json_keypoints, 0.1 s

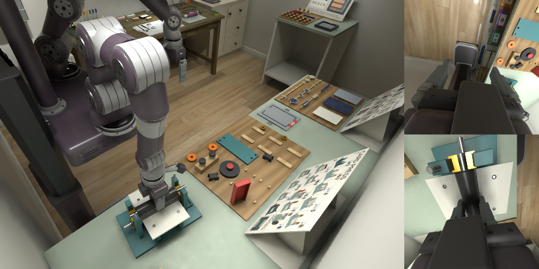R 52 -377 956, 0 0 -100, 16 99 0, 36. L 411 -43 1148, 0 0 -100, 0 -100 0, 94. Base. Camera -171 -767 1679, 53 49 -69, 71 -70 5
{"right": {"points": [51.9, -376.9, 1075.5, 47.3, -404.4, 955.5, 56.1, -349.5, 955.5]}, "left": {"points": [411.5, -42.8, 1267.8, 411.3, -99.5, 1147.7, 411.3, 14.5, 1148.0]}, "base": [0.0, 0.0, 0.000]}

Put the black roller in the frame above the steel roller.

{"right": {"points": [52.3, -376.9, 1075.7, 46.1, -411.7, 955.7, 58.0, -342.1, 955.7]}, "left": {"points": [411.4, -42.6, 1267.9, 411.2, -99.3, 1147.8, 411.2, 14.7, 1148.1]}}
